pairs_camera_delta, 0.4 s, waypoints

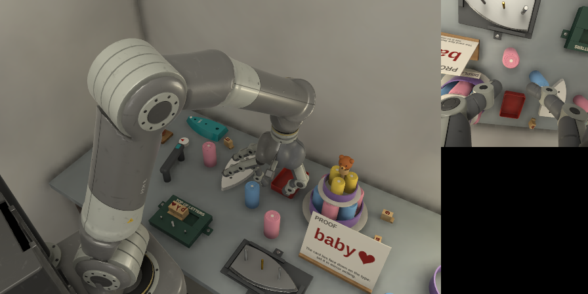R 140 94 1029, -1 69 72, -90 -32 30, 37, tips 0 -31 176, 30 124 157, 0 29 178, -30 124 157. Base. Camera 996, -5 -71 -70

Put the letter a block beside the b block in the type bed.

position x=+102 y=-24 z=-52 rotation rx=+1.4 ry=+23.4 rz=+22.8 grip=-1 thumb thumb_x=+0 thumb_y=+0 thumb_z=+0 index index_x=+0 index_y=+0 index_z=+0 middle middle_x=+0 middle_y=+0 middle_z=+0 ring ring_x=+0 ring_y=+0 ring_z=+0 | base forward=+0 left=+0 turn_left=+0.0
